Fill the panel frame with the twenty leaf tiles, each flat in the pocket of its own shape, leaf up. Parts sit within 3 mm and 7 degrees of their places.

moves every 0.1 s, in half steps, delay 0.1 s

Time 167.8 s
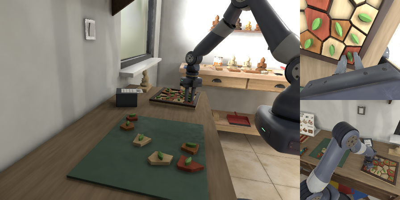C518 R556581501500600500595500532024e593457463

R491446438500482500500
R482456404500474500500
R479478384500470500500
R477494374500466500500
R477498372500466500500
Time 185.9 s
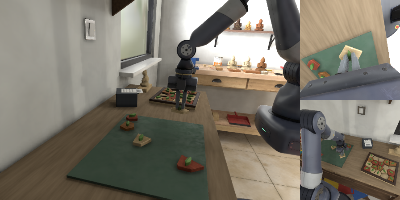C518 R533569438500600500594500466012e588446428

R543498619500528500500
R543500621502528498500
R543500621502530498500
R543500619502530500500
R543498619502530500500
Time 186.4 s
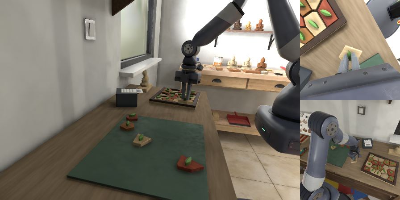C518 R545569470500600499581500441012e593446443

R543498621502530500500
R541500621502530500500
R541500621500530500500
R541500619500530500500
R543500621502530500500
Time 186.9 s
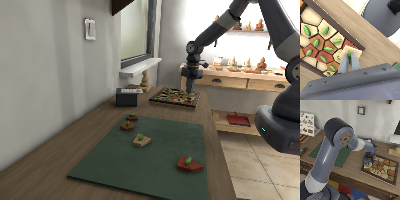C518 R556569503499600499561500420012e598451460

R543500615502528498500
R541502611502528498500
R534508597502524500500
R528518577500520500500
R519522554500514500500
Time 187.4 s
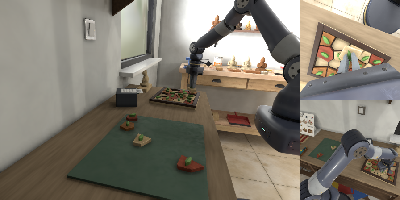C518 R567570534500600500538500407012e603461476

R511522528502506500500
R504516512502502500500
hold
hold
hold
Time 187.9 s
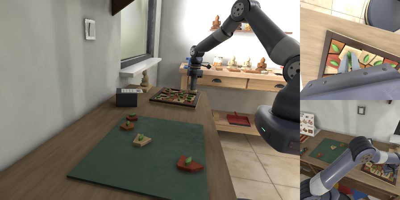C518 R570575542500600500531500405012e603467482

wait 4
R500498496
hold
hold
hold
R498510498500502500500
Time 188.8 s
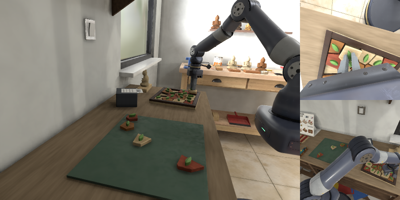C518 R570575541500600500531500405012e603467481

R498522496
R498528498
R500526498
R500520498
R502512498
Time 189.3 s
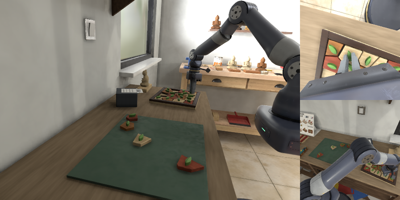C518 R569581541500600500531500405012e602470483

R500506498500500502500
hold
R500502498
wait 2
R500502498500500500512
hold
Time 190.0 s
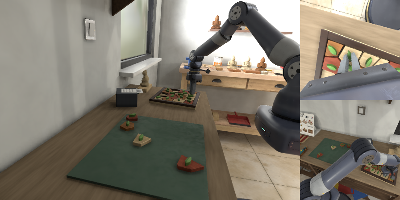C518 R569582541500600500531500405012e602470484

hold
R502498498
R502488498
R502470498
R495454476500498500500
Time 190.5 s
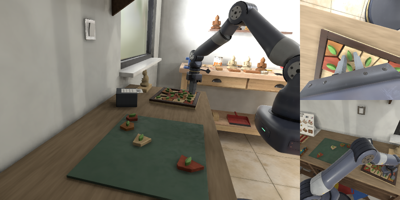C518 R569580541500600500531500405024e602469483

R487446438500494500500
R478456406500490500500
R475476387500488500500
R473492379500488500500
R473498377500488500500
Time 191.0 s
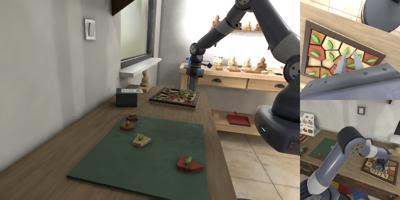C518 R563571516500600501539501408024e601454467

R473498379498488500500
R473498379498488500500
R473500379500488500500
R473500379500488500500
R473498379498488500500
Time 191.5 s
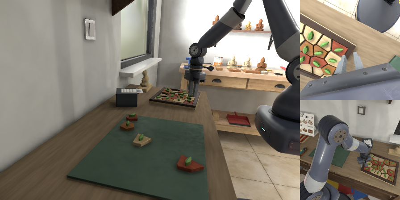C518 R556571483500600501549501413024e597446450

R473498377498486500500
R473500377498486500500
R471500379498488502500
R471498379498488502500
R471498379500488500500
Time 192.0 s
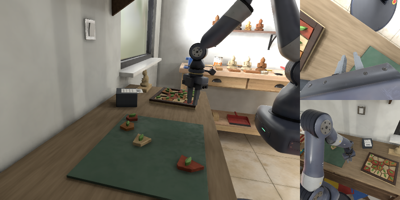C518 R549571453500600500559500419024e595443437

R471500379498488500500
R471500381498488500500
R471500379498488500500
R471500379498486500500
R471498381498486500500
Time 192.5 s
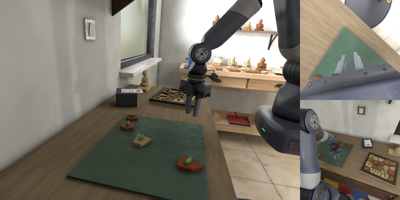C518 R541571420500600501568500426024e591443420

R471498381498488500500
R471500379498488502500
R471500379498488502500
R471500381498488500500
R471502387498488500500
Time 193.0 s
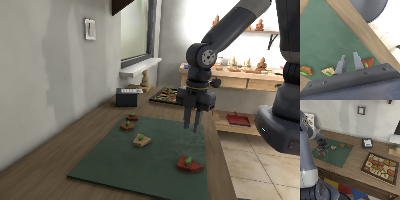C518 R534571387500600501576501435024e587447404

R476508403498490500500
R482518422500492500500
R487524448500494500500
R493522470
R498514488
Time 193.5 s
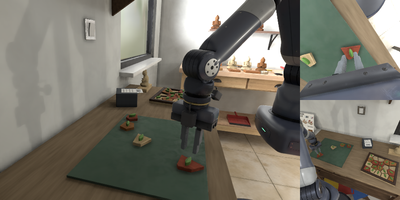C518 R528575365500600501581500441024e581455391

R500506498
hold
hold
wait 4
R502500504
hold
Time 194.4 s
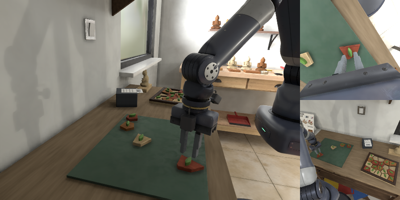C518 R528577364500600500581500441024e580456390

hold
hold
R502508502
R504516502
R504522502
R502524502
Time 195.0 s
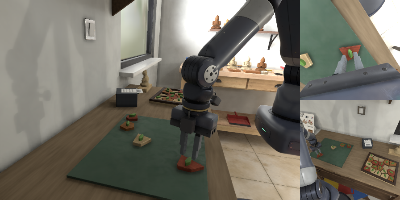C518 R529579365500600500581500441024e579458389

R502518502
R500510500
R502504500
hold
R502498502
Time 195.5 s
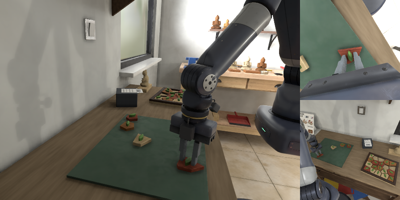C518 R529583365500600501581500441024e577460388

hold
hold
R502498502498500500476
hold
hold
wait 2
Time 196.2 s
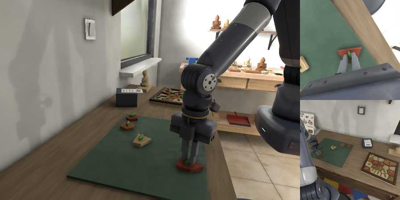C518 R529583365500600500581500441012e577459389

hold
R500490500
R500472502
R502450518500494500500
R501434546500484500500
R500440576500474500500
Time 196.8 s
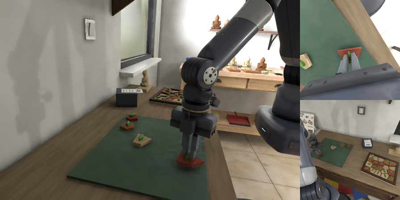C518 R529576367500600500583500444012e582454393

R498464604500466500500
R497486616502462500500
R497494622502460500500
R499498624500460500500
R499498622500460500500
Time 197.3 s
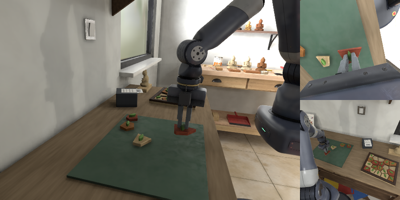C518 R528569393500600500596500471012e584449406

R497498620502460500500
R497500622502460500500
R497500622502460502500
R499500624502458502500
R499498620502460500500
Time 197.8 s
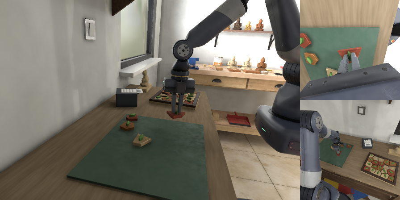C518 R527569426500600499600500509012e584448422

R497498620500460500500
R497500620500460500500
R497500622502460500500
R497498622502458500500
R499500622502458500500
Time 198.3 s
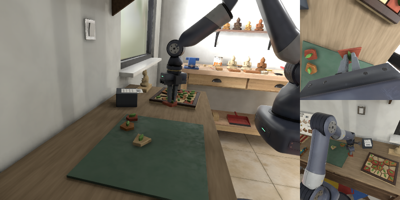C518 R526569459500600499589500545012e583452438

R499500622502460500500
R499498622500460500500
R497498620500458500500
R497500620502458502500
R497500622502460502500
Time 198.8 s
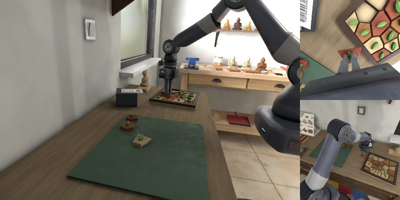C518 R525569493500600499565501576012e582461455

R499498622502460500500
R499500616502462500500
R499504610502462500500
R498510594500468500500
R498518574500474500500
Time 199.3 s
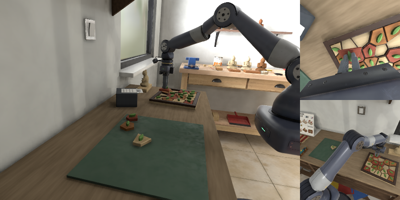C518 R524570528500600500530500595012e580481475

R499522550502482502500
R501520526502492502500
R502514510502496500500
R500506502
hold
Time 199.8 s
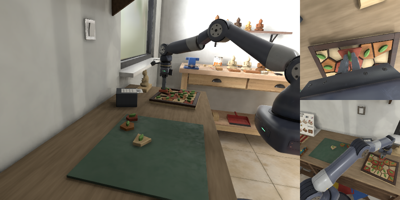C518 R523575538500600500519500598012e579490480

hold
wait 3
R502498498
R502498496
hold
hold
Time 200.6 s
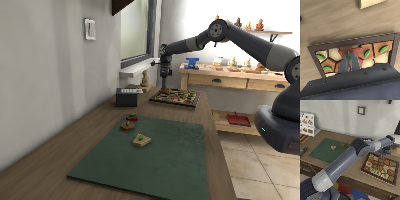C518 R523575537500600500519500598012e579489479

hold
R502508498
R502520498500502502500
R502526498
R502524498
R500518498
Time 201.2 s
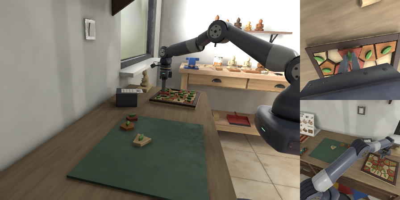C518 R523579537500600500520500598012e579491480

R500510498
R502504498
hold
hold
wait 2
R502502498500500500512
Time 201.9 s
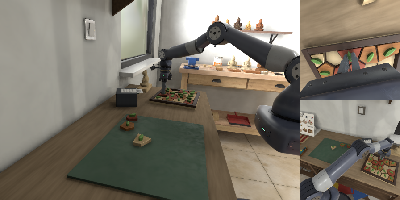C518 R523582537499600500520500598012e578492480

hold
hold
hold
R502486498
R502468498
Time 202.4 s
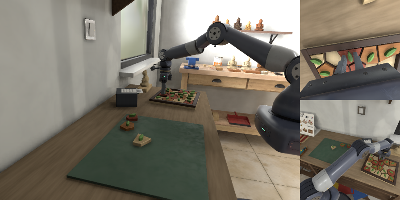C518 R523582537499600500520500598024e578493480

R491452476500494500500
R477446441500484500500
R462456407500476500500
R455478391500472500500
R451494383500468498500
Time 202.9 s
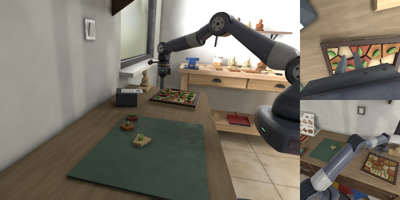C518 R518572526499600500509500600024e577482473

R451496381500468500500
R451496381498470500500
R453498383498470500500
R451500383500468500500
R451498383500468500500
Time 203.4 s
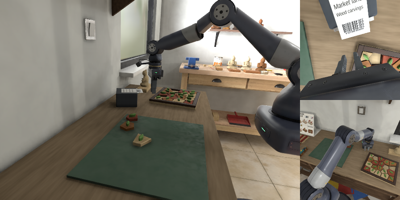C518 R503571490500600500477500597024e569473453

R451496383500470500500
R451498383498470502500
R453500387498470502500
R455502389500470500500
R460508403500474500500
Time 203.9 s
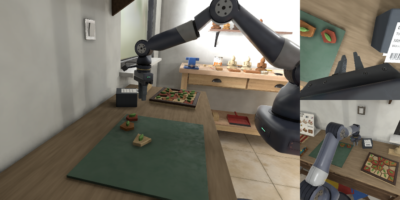C518 R489571459500600500449500586024e562475437

R468516425498480500500
R479522448498486500500
R489522472
R498516488500496502500
hold
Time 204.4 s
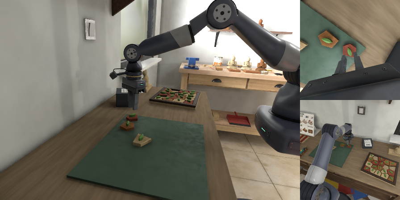C518 R483576443500600500438500578024e558480431

R502500500
hold
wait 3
R502498502
R502498504
hold
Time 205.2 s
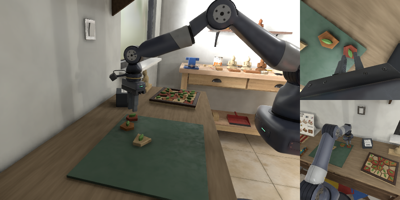C518 R483577443500600500437500578024e558480431

hold
hold
R504508500500502500500
R504518500
R502526502
R502524502
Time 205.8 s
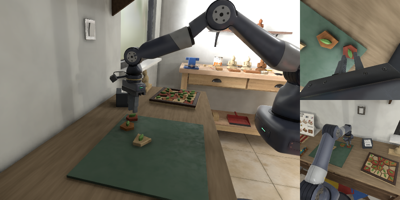C518 R483580443500600500438500578024e557482431

R502518502
R502510500
R502504500
hold
hold
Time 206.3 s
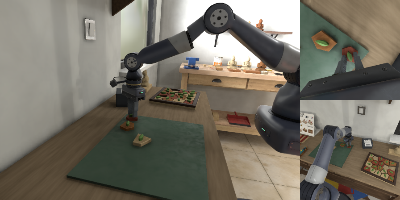C518 R483583443500600500438500578024e556483432

hold
hold
R502498500500500500476
hold
hold
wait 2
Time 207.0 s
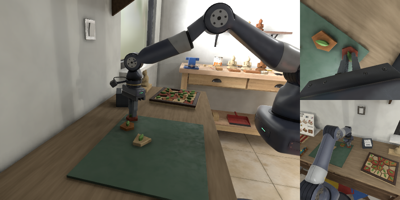C518 R483583443500600500438500578012e556483431

hold
R502488502
R502472502
R510450514500508500500
R525432537500524500500
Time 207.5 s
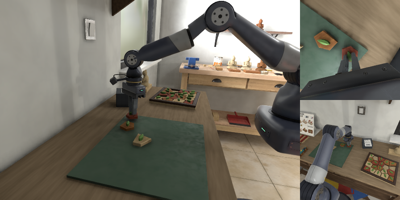C518 R484578444500600500440500580012e558480432

R542436567500542500500
R556462589500556500500
R562486601500564500500
R564496607500566500500
R566498604500566498500
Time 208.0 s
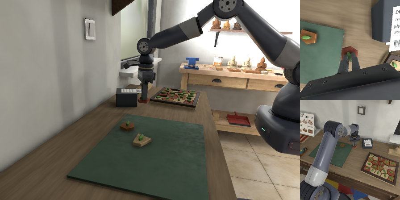C518 R496569465499600500481500598012e566470440

R566498604500566498500
R564498605500566500500
R564500607500566500500
R564498605500566500500
R566498604500566500500
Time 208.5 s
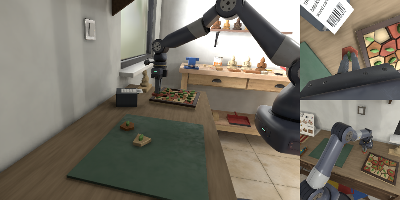C518 R513569494500600499543501590012e575467455

R566498604502568500500
R564500603502566500500
R564500603500566500500
R564498605500566500500
R564500603500564500500
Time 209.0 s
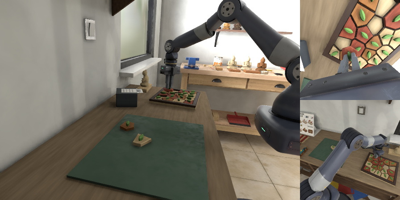C518 R531569523500600499588501547012e583470469

R560504595500560500500
R552510581502552498500
R542518565502542498500
R527522543502528500500
R515522524500516500500
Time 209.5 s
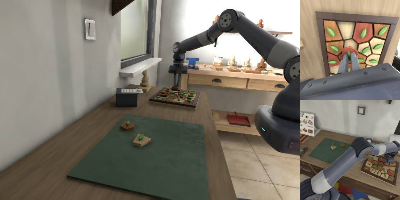C518 R545572545500600500600500499012e590478482

R506514508
hold
R502498498502500502500
hold
R502498498500500500500
